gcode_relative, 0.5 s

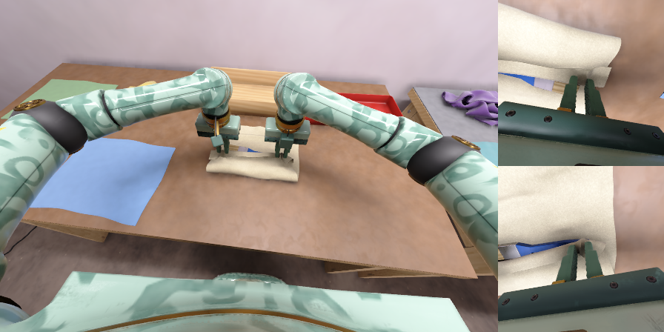R 506 -76 36, 0 -1 -100, -6 -100 1, 14. L 512 107 36, -1 1 -100, 6 100 1, 14. Base. Camera 169 4 480, 54 3 -84, 6 -100 0

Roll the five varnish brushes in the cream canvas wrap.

T1 G91 G1 X1.4 Y-0.7 Z6.6
T2 G91 G1 X1.1 Y-2.8 Z10.8 A0.0 B0.1 C-1.7 S13.7
